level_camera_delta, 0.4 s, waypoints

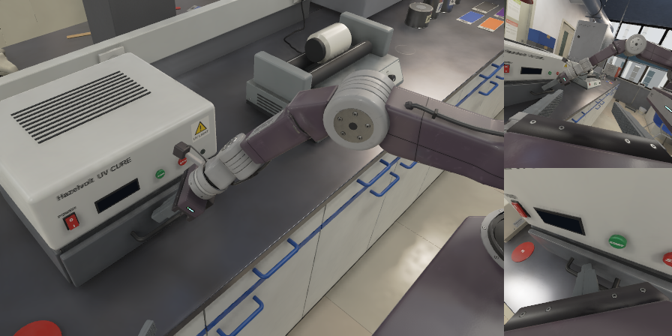R -188 693 587, -68 73 7, 11 0 99, 0. L -76 554 245, 31 7 95, 95 -11 -30, 110. Camera 787, 1 68 73, 100 -2 0

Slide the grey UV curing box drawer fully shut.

R512492494500500501500 L500500500500500500500
